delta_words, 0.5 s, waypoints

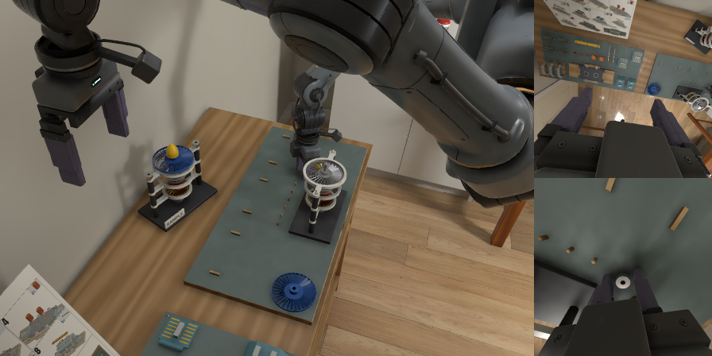R 139 1008 1122, 0 100 0, -32 0 95, 35. L -210 417 499, 0 100 0, 32 0 95, 94. Base. Camera 1042, 2 68 73, 100 -3 0

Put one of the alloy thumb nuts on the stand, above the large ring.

R up 6 close 35
